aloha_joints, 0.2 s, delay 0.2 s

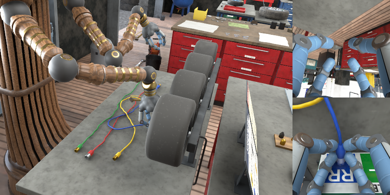R joints 33 77 -102 89 66 -72 17, 772 -121 43, 21 0 -98, 70 70 15, 21, tips 0 -23 174, 21 -2 174, 3 18 174, -20 -5 174. L joints -28 54 77 135 -34 -102 -87, 571 554 258, 53 33 -78, -84 17 -51, 47, tips 0 33 179, 34 0 179, 0 -33 179, -34 0 179. Torso joints 324. Base. Camera 1043 -1259 829, -24 85 -47, 94 33 10
[-0.488, 0.942, 1.348, 2.360, -0.597, -1.772, -1.519, 0.24, 0.000, 0.033, 0.179, 0.034, 0.000, 0.179, 0.000, -0.033, 0.179, -0.034, 0.000, 0.179, 0.579, 1.341, -1.772, 1.557, 1.144, -1.263, 0.295, 0.11, 0.000, -0.023, 0.174, 0.021, -0.002, 0.174, 0.003, 0.018, 0.174, -0.020, -0.005, 0.174, 0.324, 0.000, 0.000, 0.000]

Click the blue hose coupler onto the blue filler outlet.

[-0.487, 0.942, 1.348, 2.363, -0.596, -1.775, -1.520, 0.24, 0.000, 0.033, 0.178, 0.033, 0.000, 0.179, 0.000, -0.033, 0.179, -0.033, 0.000, 0.179, 0.592, 1.339, -1.774, 1.585, 1.125, -1.266, 0.317, 0.03, 0.000, 0.000, 0.160, -0.013, 0.000, 0.150, 0.000, -0.013, 0.150, 0.014, 0.000, 0.149, 0.324, 0.001, 0.000, 0.001]
